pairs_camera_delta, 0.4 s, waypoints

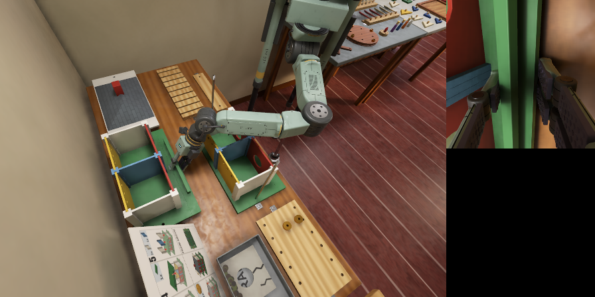R -181 67 834, -51 64 57, 72 -4 69, 34. Base. Camera 771, 7 -54 -84

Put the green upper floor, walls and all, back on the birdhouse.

position x=+12 y=-81 z=-126 rotation rx=-0.8 ry=-0.7 rz=+0.3 grip=-34 | base forward=+0 left=+0 turn_left=+0.0
